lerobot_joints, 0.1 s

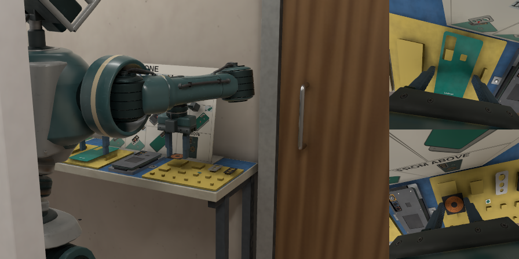R joints 90 29 -99 95 -91 81 -117, 471 -101 48, 0 0 -100, 4 -100 0, 45. L joints 89 48 -102 107 -95 78 -121, 441 203 29, 0 0 -100, -1 -100 0, 88. Torso joints 392. Base. Camera -867 -923 527, 84 48 -25, 49 -87 -1
{"right_j1.pos": 90.2, "right_j2.pos": 29.0, "right_j3.pos": -99.5, "right_j4.pos": 94.7, "right_j5.pos": -90.8, "right_j6.pos": 80.6, "right_j7.pos": -116.6, "right_grip.pos": 41, "left_j1.pos": 88.9, "left_j2.pos": 47.7, "left_j3.pos": -101.6, "left_j4.pos": 106.5, "left_j5.pos": -94.5, "left_j6.pos": 78.3, "left_j7.pos": -121.0, "left_grip.pos": 80, "t1.pos": 391.8, "forward.pos": 0.0, "left.pos": 0.0, "turn_left.pos": 0.0}

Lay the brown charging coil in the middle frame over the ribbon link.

{"right_j1.pos": 89.7, "right_j2.pos": 22.8, "right_j3.pos": -98.9, "right_j4.pos": 94.6, "right_j5.pos": -91.2, "right_j6.pos": 81.0, "right_j7.pos": -109.4, "right_grip.pos": 39, "left_j1.pos": 88.9, "left_j2.pos": 47.7, "left_j3.pos": -101.6, "left_j4.pos": 106.5, "left_j5.pos": -94.5, "left_j6.pos": 78.3, "left_j7.pos": -121.0, "left_grip.pos": 80, "t1.pos": 391.8, "forward.pos": -0.1, "left.pos": 0.2, "turn_left.pos": 0.0}
